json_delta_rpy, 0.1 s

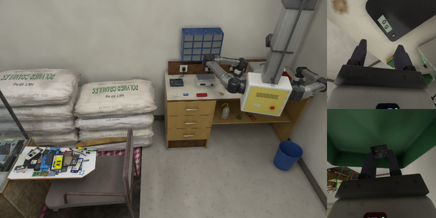R 563 -443 859, -26 -5 -96, 19 -98 0, 30. L 441 172 957, 6 6 -100, 83 -56 1, 64. Base. Camera -1530 445 2156, 73 18 -66, 23 -97 0

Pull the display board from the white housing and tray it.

{"right": {"position": {"x": 0.5, "y": 0.4, "z": -8.7}, "grip": 0.29}}
